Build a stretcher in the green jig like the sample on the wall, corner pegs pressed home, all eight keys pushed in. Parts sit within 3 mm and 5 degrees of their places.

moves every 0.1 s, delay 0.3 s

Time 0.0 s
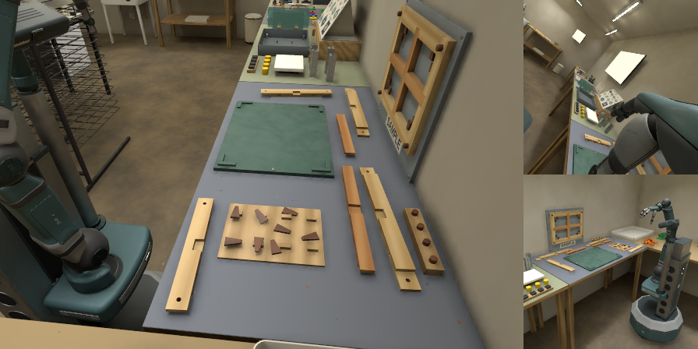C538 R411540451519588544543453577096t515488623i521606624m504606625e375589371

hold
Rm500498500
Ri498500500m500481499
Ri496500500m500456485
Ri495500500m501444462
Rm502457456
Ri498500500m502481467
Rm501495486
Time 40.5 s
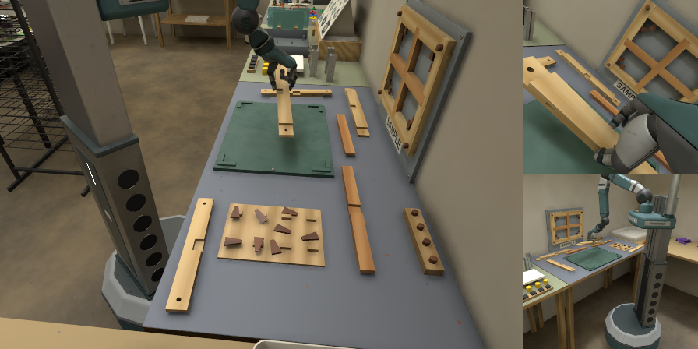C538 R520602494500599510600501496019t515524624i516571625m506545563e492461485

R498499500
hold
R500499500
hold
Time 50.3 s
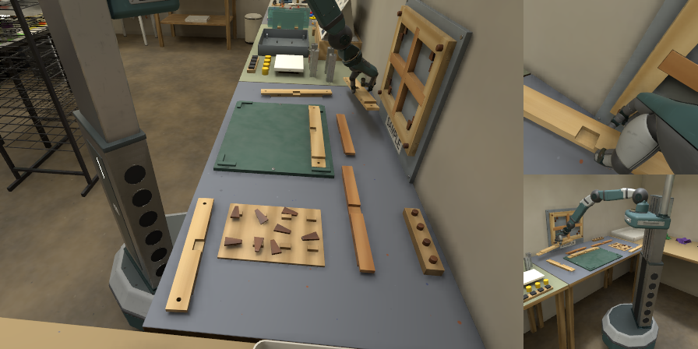C538 R589611525500598521600501495019t514524624i515571625m506544566e502492499

R448501489483473511500t507545478m500501499
R448501489484472511500
R447501489485471511500
R447501488486471512500
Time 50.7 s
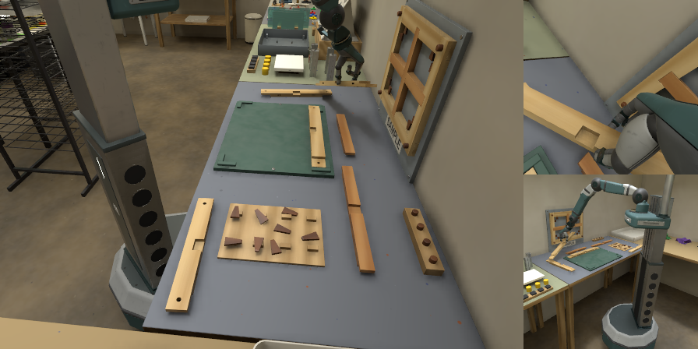C538 R569607520485599494595516526019t515524624i515571625m506544564e499478500

R448502488488470512500
R448502488489470512500
R449502488490470512500
R452502489491469513500
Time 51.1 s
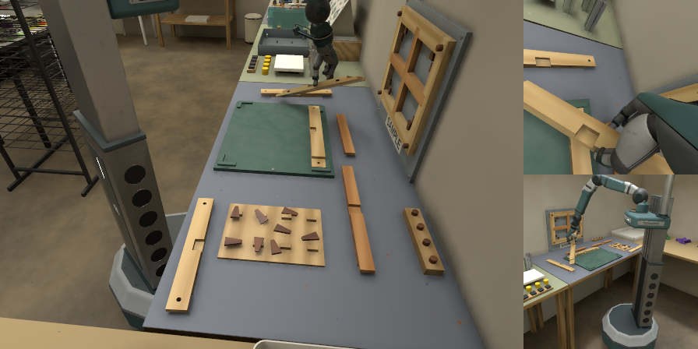C538 R546607514478592466573538557019t516524624i515571625m506544563e497470502

R456502489493469513500
R459501490494469513500
R462501491495470514500
R465501491496470514500
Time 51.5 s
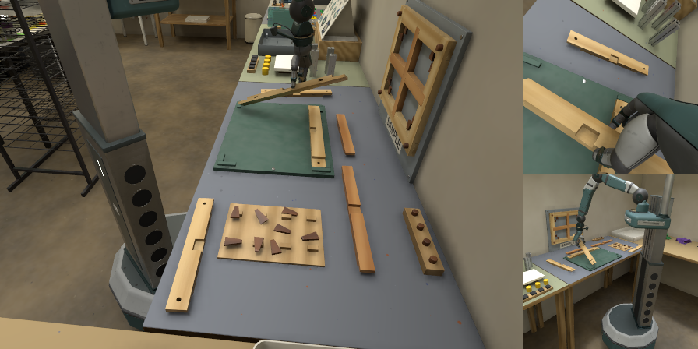C538 R525607509483583446535556575019t516524624i514571625m506544563e494466504

R469501491498470514500
R471501491499470515500
R474500492500470516500
R476499492501471516500t504545478m500501499
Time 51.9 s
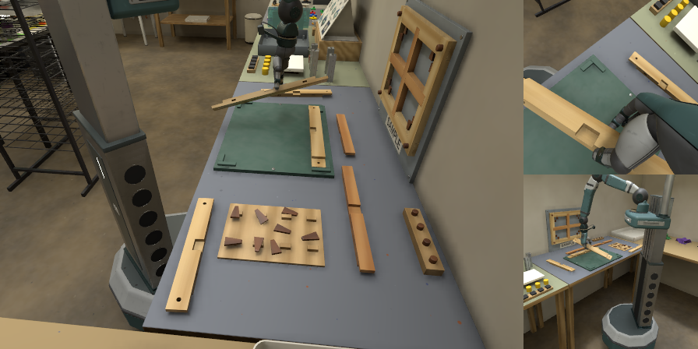C538 R510607505495577437488562577019t517524624i514571625m506544563e493466507

R478499492502472516500
R478499492504472517500
R479499492505472518500
R479499492506474519500
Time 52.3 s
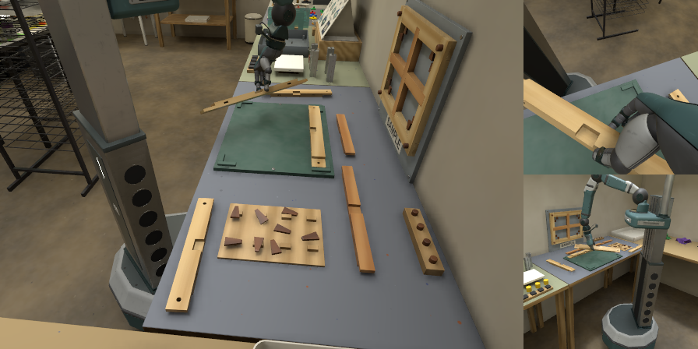C538 R499607502505578438444554563019t516524624i514571625m506545563e493467509

R479500492507475519500
R480501492509475520500
R481513492509478519500
R485532493508483516500
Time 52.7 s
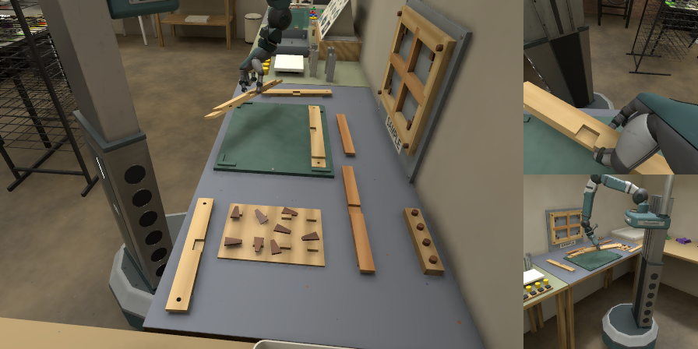C538 R490607499507585448412530537019t516524624i514572625m506545562e494470511

R490541496506489511500
R496537498503495505500
R498524500
R499511500
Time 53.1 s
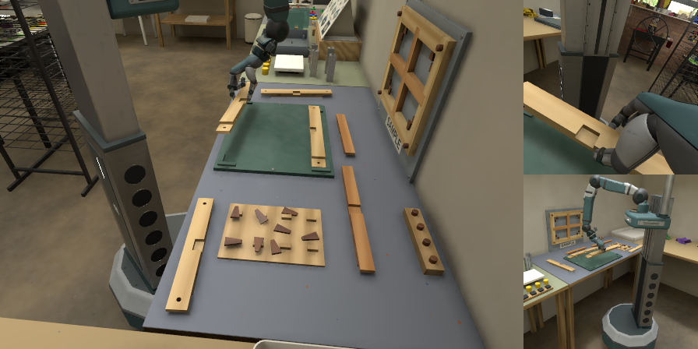C538 R482617497498592461401502511019t515524624i514572625m506545562e497485511

hold
hold
hold
R502508499502499499500
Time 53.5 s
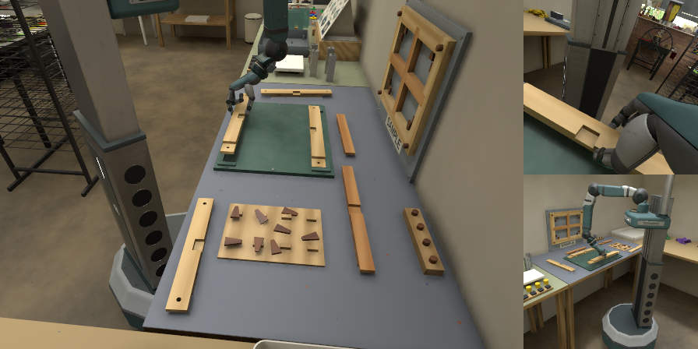C538 R482625497497593463400500509019t515524624i514572625m506545562e498491511

R505517498504498499500
R504518498503498499500
R502513499
R500508500t504545479i509452475
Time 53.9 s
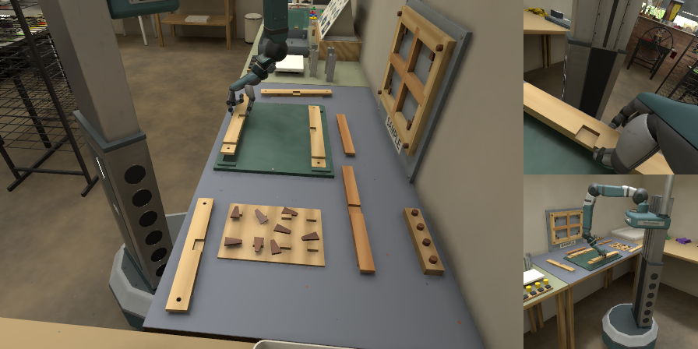C538 R482628496498593464400501508019t515524624i514572625m506545562e498494510

R499505500
R497502500
R496501501499500500500
R497501501
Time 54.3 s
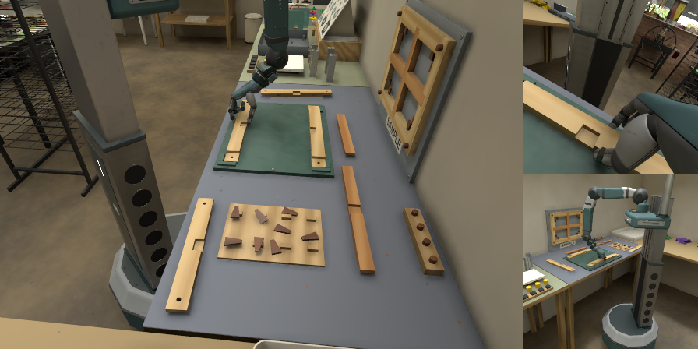C538 R483633496498594466400501507019t515524624i515572625m506545562e499498510

R498502500
hold
hold
R499501501t503535486i506462484
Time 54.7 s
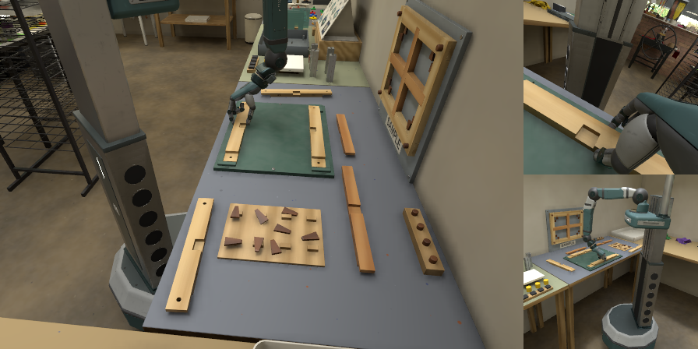C538 R482634496498594466400501507020t515524624i515571625m506545562e498499510

Rt501513497i502486497
Rt500499500i500501500
Rt500497500i499503500
Rt500496500i500505500
Rt500487500i500512500m500499505
Ri500510500m500499506
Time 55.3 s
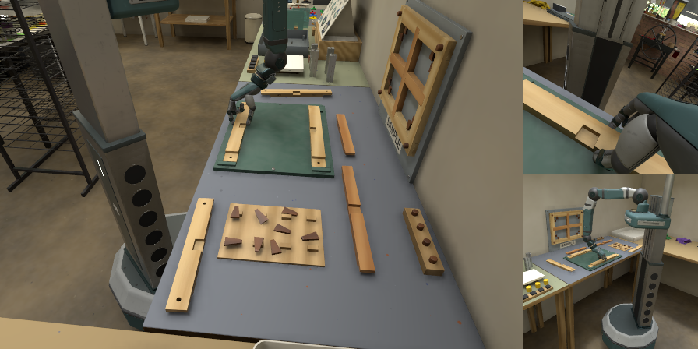C538 R482634496498594466400501507023t515521624i515574625m506545562e498499510

Rt500493500i500504500m500500506
Rt501500500m500500506
Rm500500505
Rm500499505
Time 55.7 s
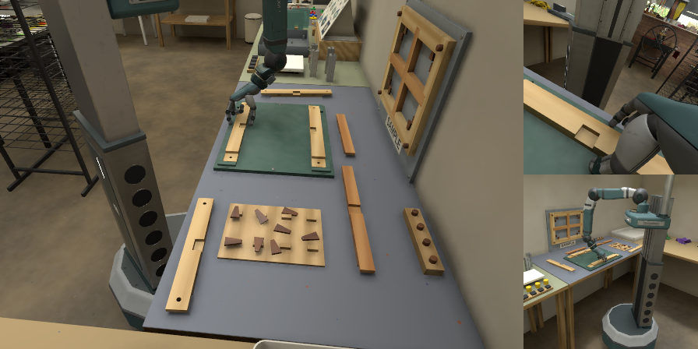C538 R482634496498594466400501507039t515510624i515584625m506544568e498499510

Ri500499500
hold
R500498500
R500487500
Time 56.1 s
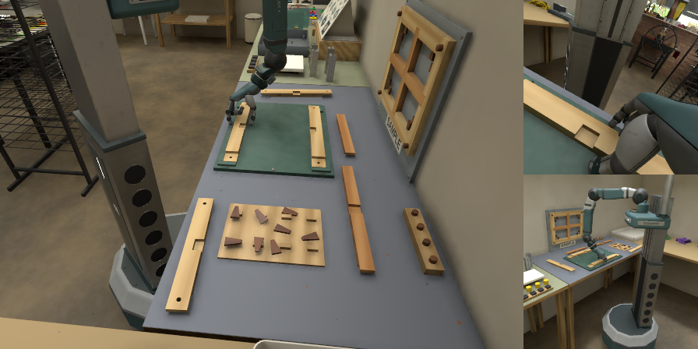C538 R482634496498594466400501507036t516512624i515582625m506544573e498499510

R500476502500500499500
R500476511499500494500
R499483524498500488500
R499491540497501480500
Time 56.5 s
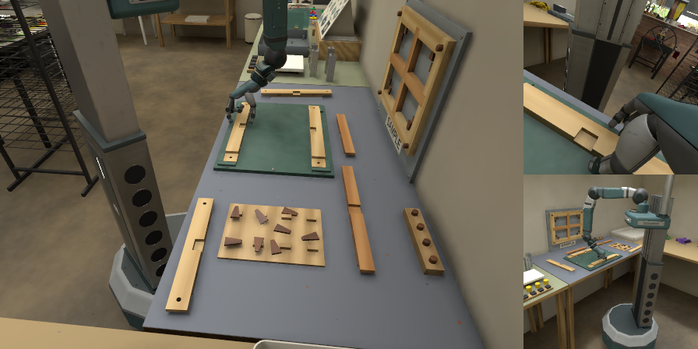C538 R482631496499594466400501507036t516512624i515581625m506544574e498497511

R498497552499504475500
R498499558503508472500
R500500560508512473500
R502500559512515475500
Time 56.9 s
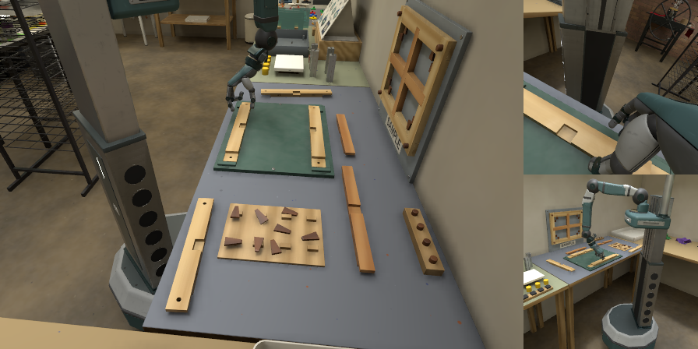C538 R483624512523589461405528509036t516512624i515581625m506544574e489483527

R504499557515517478500
R505499556517519482500
R504499555519520485500
R503499555521521487500
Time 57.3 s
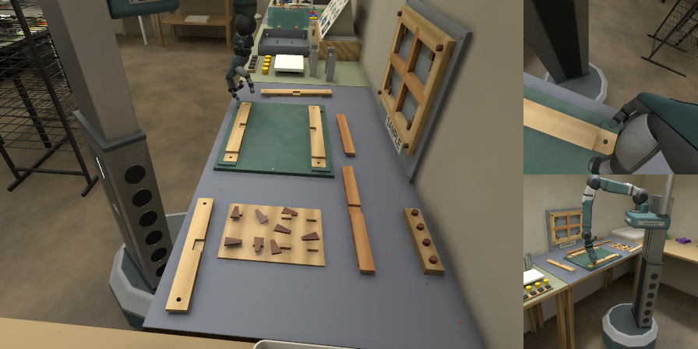C538 R484624538547581465425558533036t516512624i515581625m506544574e475478541

R503498554523521490500
R503498553524521493500
R502498552524520495500
R502499551525520498500
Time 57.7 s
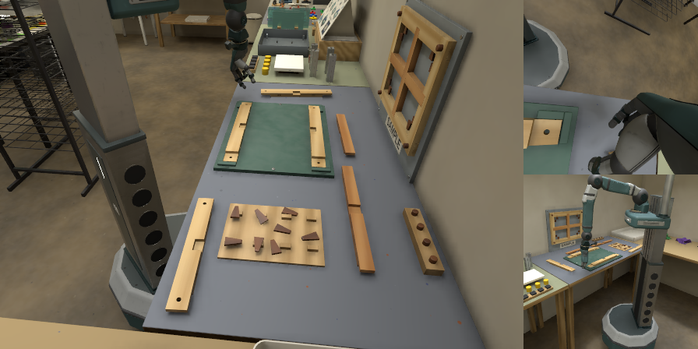C538 R487623561554580473452555568036t516512624i515581625m506544574e467477547

R503499549526519500500
R503498546525517501500
R502499539522514502500
R501499530517510502500
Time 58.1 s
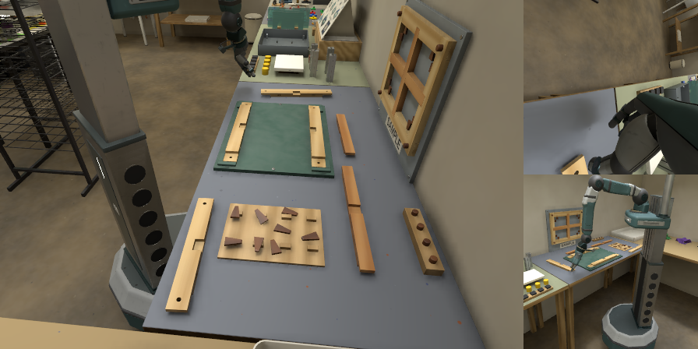C538 R489622583552585486479528594036t516512624i515581625m506544574e463481551

R501500520512507502500
R501500510507504501500
R500500503
hold
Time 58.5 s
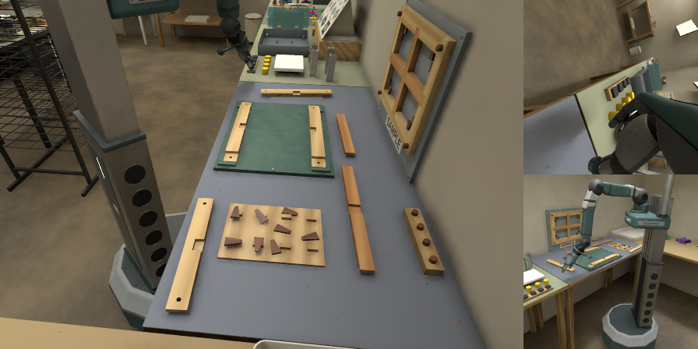C538 R490622597548588500495503600036t516512624i515581625m506544574e461487553

hold
hold
B498500495
B495500487
B491500474
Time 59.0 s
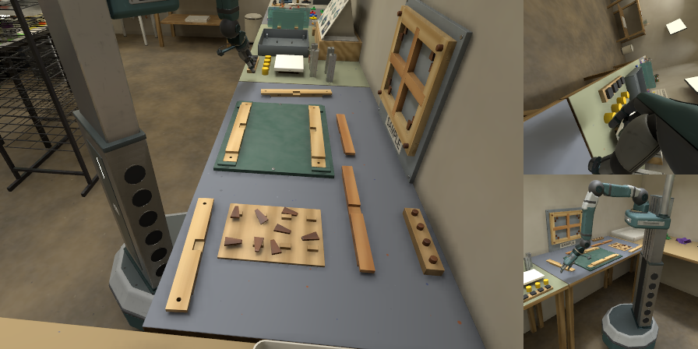C538 R490622598548588502496500600036t516512624i515581625m506544574e461487554

R501500499 B488500462
B484501451
B481501442
R500499499 B478502433
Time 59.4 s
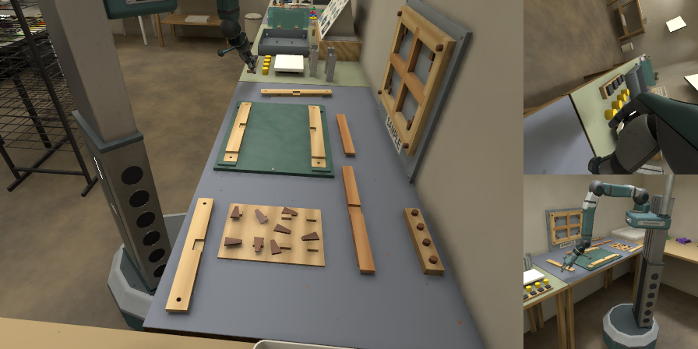C538 R493622593548588500499500600036t516512624i515581625m506544574e463487549

B476502424
B473503417
B471503413
R500500499 B470504410
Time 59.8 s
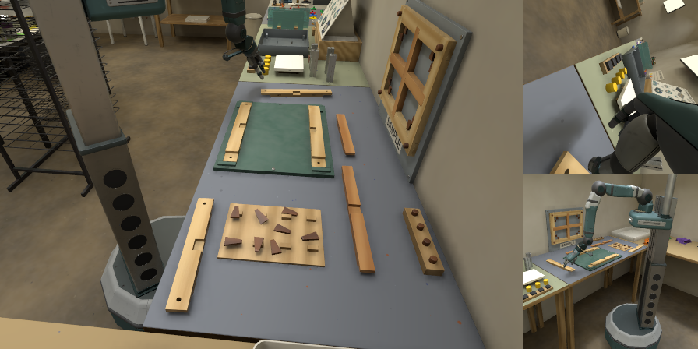C538 R504622574548588493514501599036t516512624i515581625m506544574e468487533

B469504408
B468504408
B468504411
B469504412
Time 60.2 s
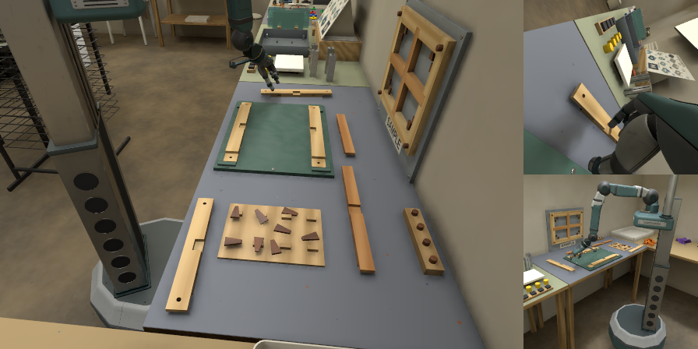C538 R515622541545588482537500593036t516512624i515581625m506544574e471487510

B470504417
R501500500 B472504422
B474504430
B476503437
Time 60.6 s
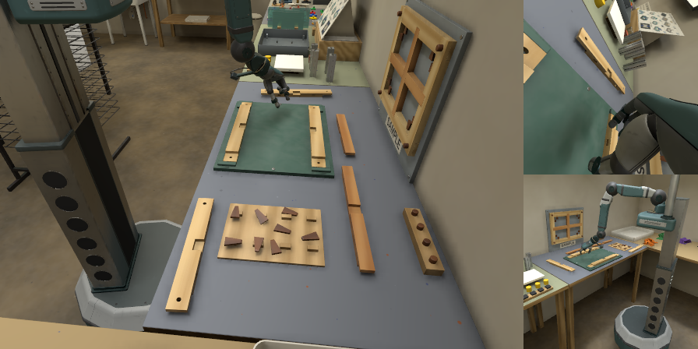C538 R519622504539588471559500581036t516512624i515581625m506544574e468487485

R500500501 B479503447
B482503454
B485503462
B489502472
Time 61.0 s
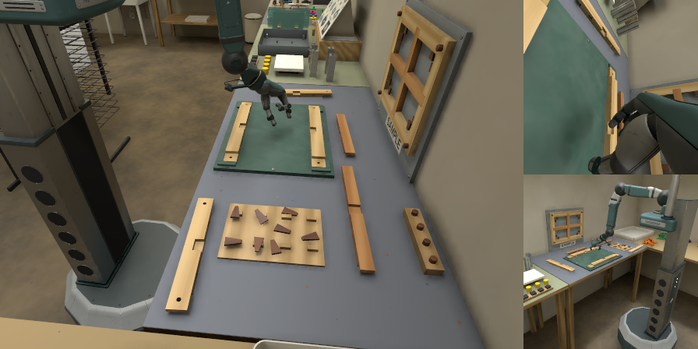C538 R515622474532588464574500567036t516512624i515581625m506544574e461487467

R500500500 B492502482
R500500501 B496502491
B502502494
B511502489
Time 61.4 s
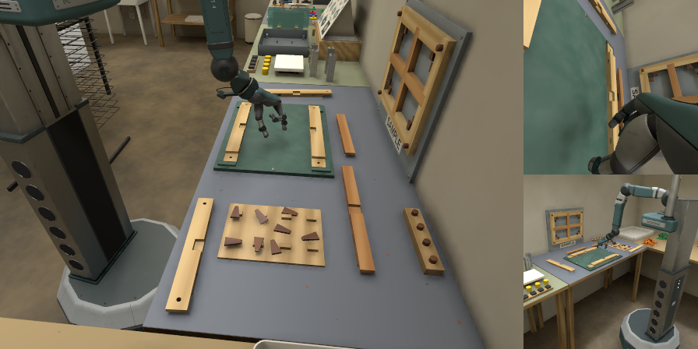C538 R510622460528588461581500559036t516512624i515581625m506544574e457487459

B522502476
B532501460
R502501498 B542499447
B550498438
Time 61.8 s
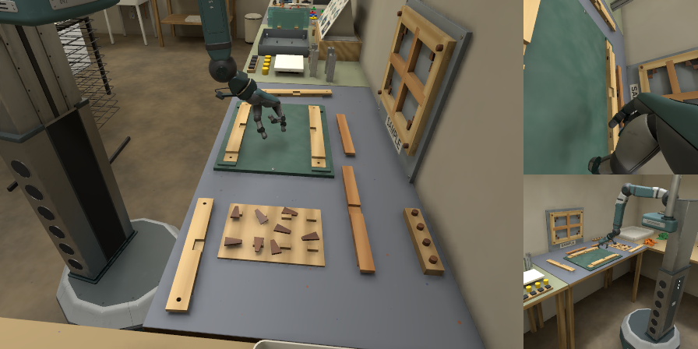C538 R512622458528588460582500558036t516512624i515581625m506544574e461487457

B558497433
R501501499 B563496428
B567495424
B568494424
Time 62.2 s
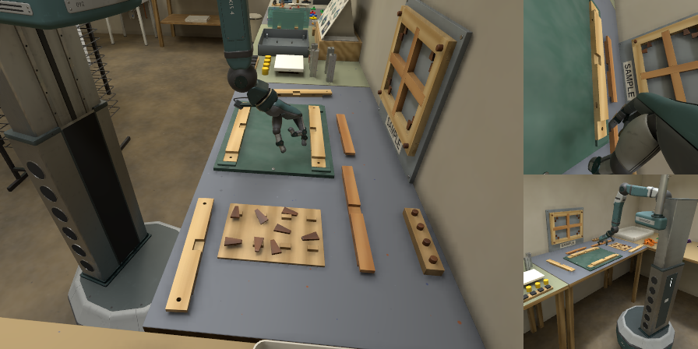C538 R528622432522588457588500547036t516512624i515581625m506544574e478487435

B569494425
B567494429
B564494434
B559495440
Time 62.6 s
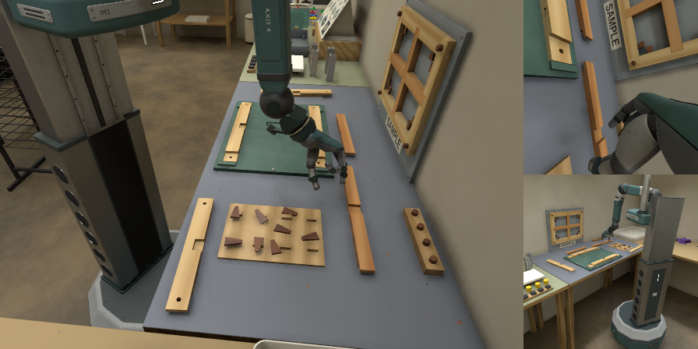C538 R546622387513588454596501528036t516512624i515581625m506544574e498487401

B552495449
R499499501 B543496458
B534497470
B524497482
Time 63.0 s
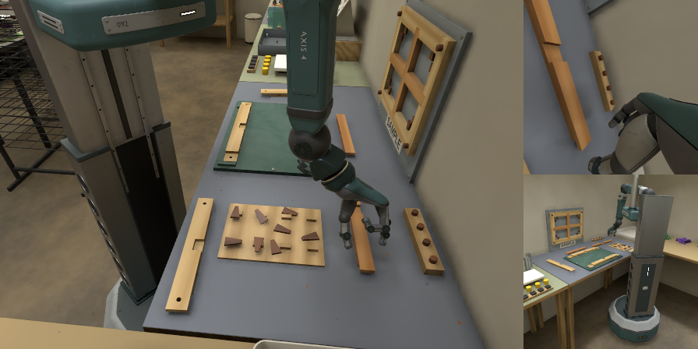C538 R554622344504588452600501509036t516512624i515581625m506544574e509487368

B513498491
R500499502 B504498500
B499498507
R499499501 B499498512
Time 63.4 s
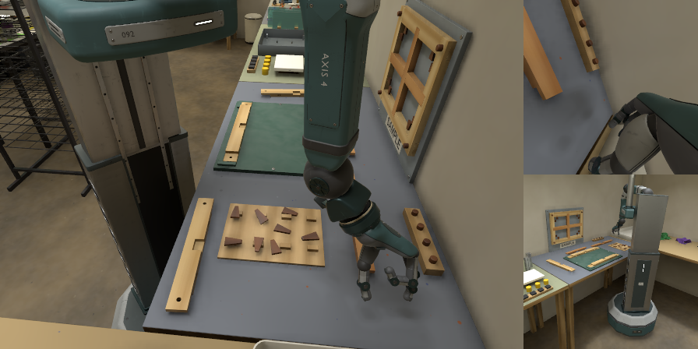C538 R555622322500588452600501500036t516512624i515581625m506544574e512487353

B499498518
B499498525
R500500501 B499498533
B499498539
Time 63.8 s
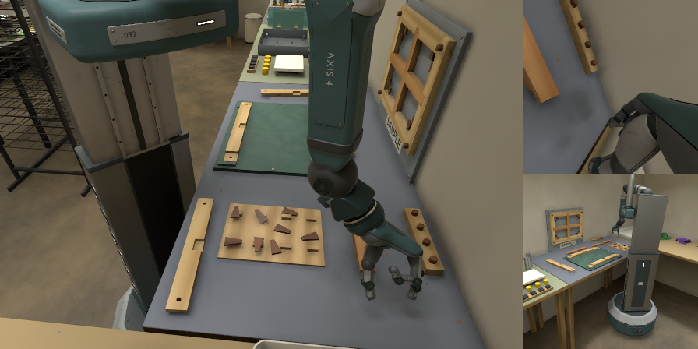C538 R557622327501588452600500503036t516512624i515581625m506544574e514487357

B499498545
R501500500500500500500 B499498551
B499498557
B498498562
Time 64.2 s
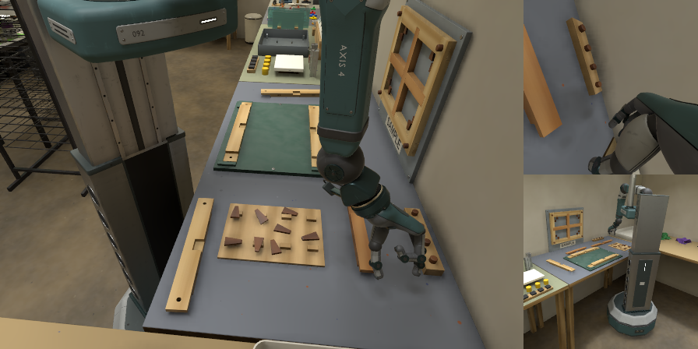C538 R565622341506588452599500514036t516512624i515581625m506544574e519487367

B498498566
B498498570
B499498573
R500500501 B499497577
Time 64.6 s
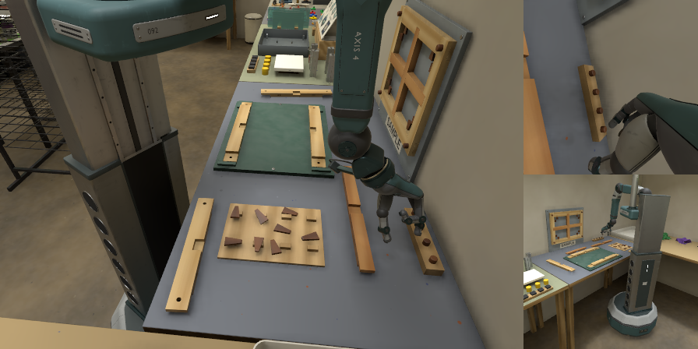C538 R575622366515588454595500531036t516512624i515581625m506544574e525487385

B499497580
B499497583
B499497584
B499497586
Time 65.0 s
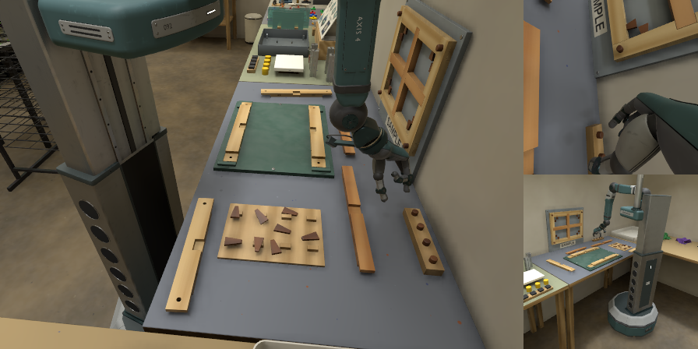C538 R580622400524588459586500551036t516512624i515581625m506544574e528487408

B499497586
B499497586
B499497585
B499497584
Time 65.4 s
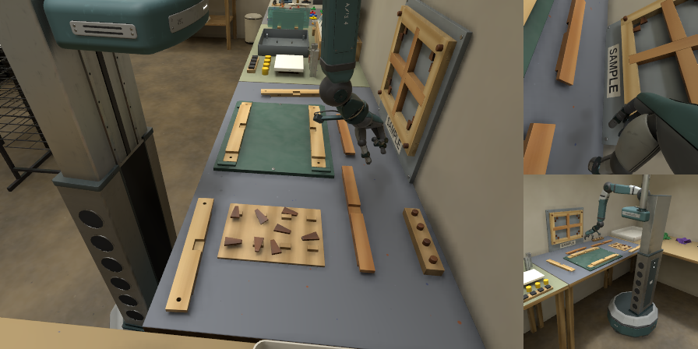C538 R577622439534588466570500571036t516512624i515581625m506544574e524487433

B499497583
B499496581
B499496578
B499496574
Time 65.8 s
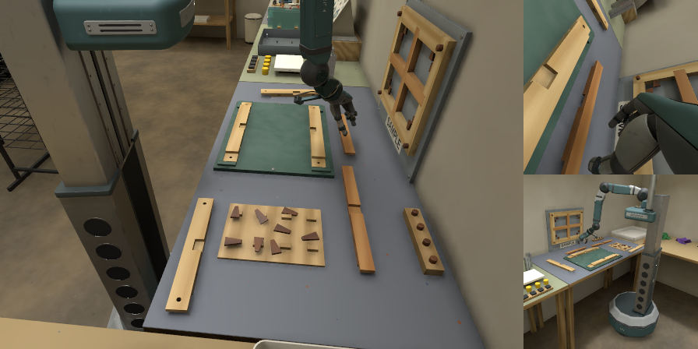C538 R565622476541588476550500587036t516512624i515581625m506544574e515487457

B499496571
B498496567
R500500500 B498496562
B498496555
